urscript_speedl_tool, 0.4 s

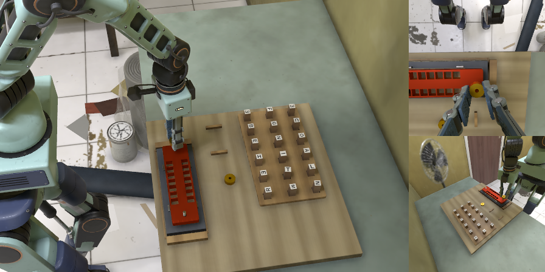R -76 1058 844, 0 100 0, -39 0 92, 25. Base. Camera 1162, 0 78 62, 100 0 0

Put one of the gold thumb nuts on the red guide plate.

speedl(in_tool([0.003, -0.003, 0.000, 0.02, 0.00, -0.10]), a=5)
rq_move(253)
set_base([0.000, 0.000, 0.000])
